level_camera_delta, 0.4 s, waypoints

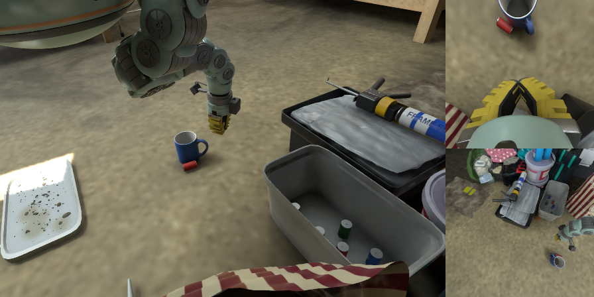R -44 471 696, -6 100 6, 43 -2 90, 0. Camera 658, -5 62 78, 100 8 0

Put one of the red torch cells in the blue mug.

R462532501509530505547
